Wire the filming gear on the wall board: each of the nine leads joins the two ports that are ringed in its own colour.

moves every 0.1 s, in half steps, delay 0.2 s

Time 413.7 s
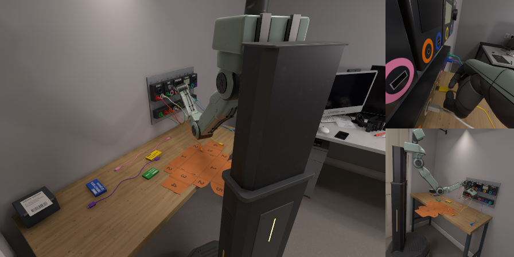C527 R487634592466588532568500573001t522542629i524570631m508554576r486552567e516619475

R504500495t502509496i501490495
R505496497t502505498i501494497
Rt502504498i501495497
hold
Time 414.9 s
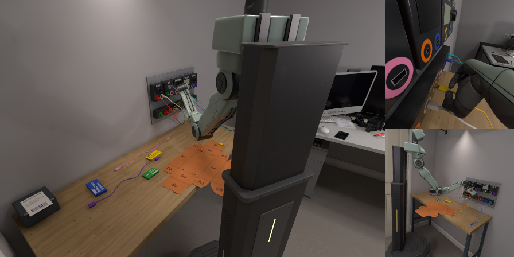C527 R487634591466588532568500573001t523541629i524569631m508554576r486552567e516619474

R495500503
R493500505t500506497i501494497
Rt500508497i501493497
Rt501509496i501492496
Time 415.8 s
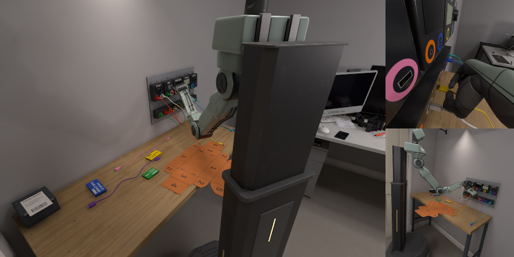C527 R486634592466588532568500573001t522541629i524569631m508554576r486552567e515619475

Rt505530480i506473480
Ri505472479
R496502502t506531479i506471478
Ri507471479m500500499r500500499
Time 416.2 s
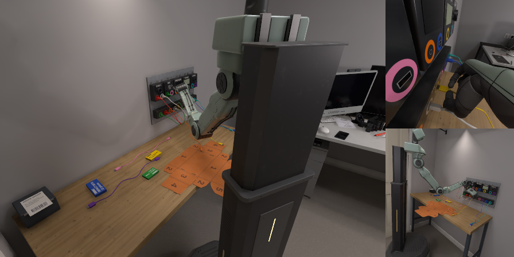C527 R486634592466588532568500573001t522542629i525570631m508554577r486551568e515619475

hold
hold
hold
R493500505500498500500
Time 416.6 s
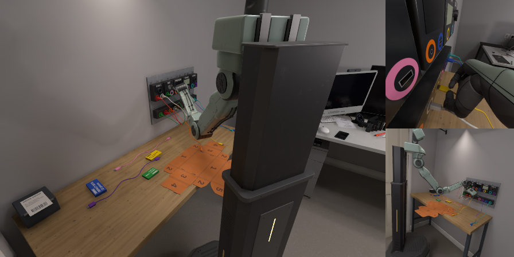C527 R486634592466588532568500573001t521542629i524569632m508554576r486551567e515619474

R491500508499496502500
R489500509499494502500
R486500509499494502500
R482500511
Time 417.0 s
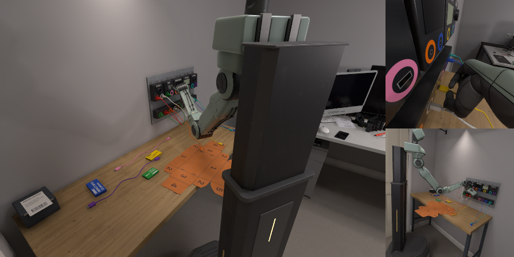C527 R486634593464588531566501575000t521542629i524570632m508554576r486551567e516618475

R482502511
R480500511
R475500510
R471502509
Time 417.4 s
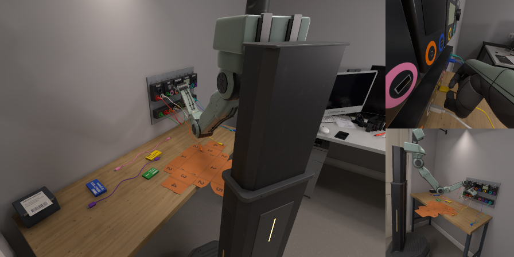C527 R486634594464588530566501575000t520543629i524570632m508554576r486551567e516617476

R474504509
R477502509
hold
hold
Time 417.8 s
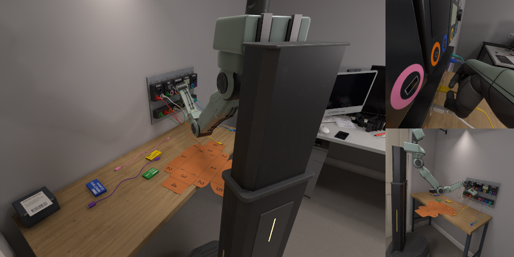C527 R484634594464588530566501575000t520543629i524570632m508554576r486551567e515617477

R481502510
hold
R483502507t504519489i504480488
R493502502500500500500t501504498i501496498
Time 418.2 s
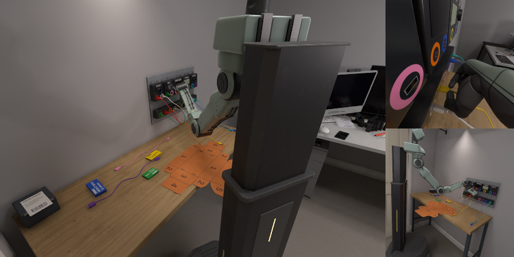C527 R484634594464588530566501575000t520543629i524570632m508554576r486551567e515617477

R500502500t500499500i500501500
hold
R498500499t500499500i500501500
R500500500t500498500i500501500
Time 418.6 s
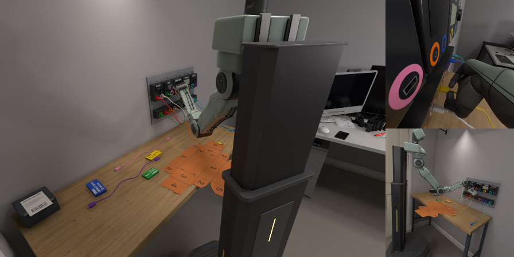C527 R484634594464588530566501575002t520542629i524571632m508554576r486551567e515617476

R505496497t500495500i499504500
R516480488t501493500i499508499m500499506r500498505
R532470472498494499500t502493500m500498509r500499506
R552470452500486497500t502496500i500504499m500499510r500499506
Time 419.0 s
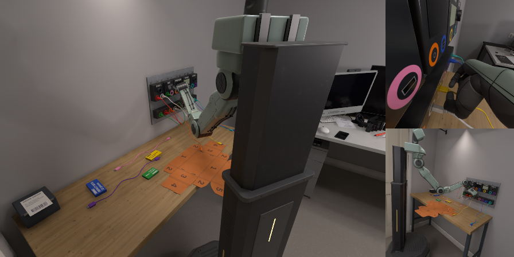C527 R486632593464588530566501575008t520538629i523576632m508554577r487551568e516618476

R565476437498478496500m500500507r500499507
R569480430498474496500i500499500m500500505r500499506
R566480424498474496500m500500503r500499505
R554484417497470495500
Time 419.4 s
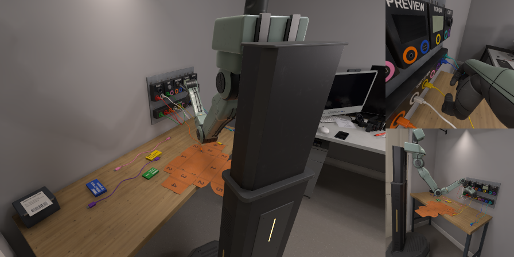C527 R499626580462589525554500584013t522534629i523579631m508552588r487549577e525625469

R535490408497466495500
R507496403495462496500
R485502402495460496500
R468506406497460497500
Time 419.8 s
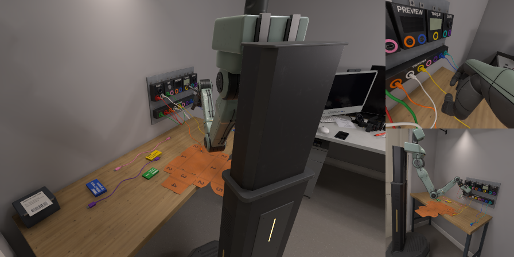C527 R506624560461591514532499595013t522534629i523579631m508552589r487548579e532632459

R457508407497462497500
R452510408498462496500
R450514411498462496500
R443516416497464497500
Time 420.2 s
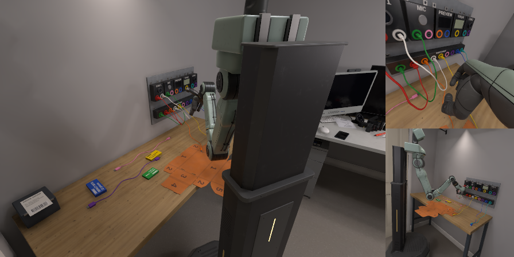C527 R498625539461592503504499600013t522534629i523579631m508552589r487548579e533637449

R435518420497466497500
R428522424500468497500
R426524430500470497500
R422524435500472497500
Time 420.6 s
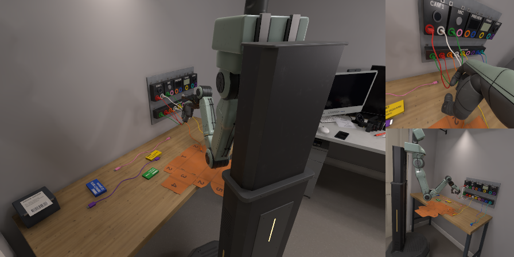C527 R485629520465593493479499598013t522534629i523579631m508552589r487548579e531640439

R419526438500474497500
R418528439500476497500
R418530439500476497500
R419528440501476498500
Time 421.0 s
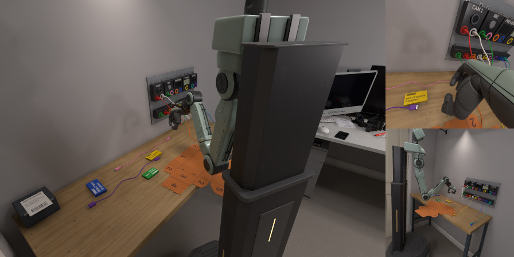C527 R467635506470595487460500592013t522534629i523579631m508552589r487548579e529642432

R419528440501474498500
R416528441501474498500
R417530444501476498500
R417532449501476498500
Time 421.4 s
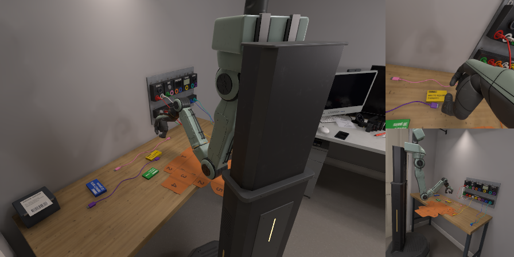C527 R449641492476595483443500582013t522534629i523579631m508552589r487548579e526642427

R415534455501476498500
R414538465501478498500
R414542473502480501500
R415544482502480501500
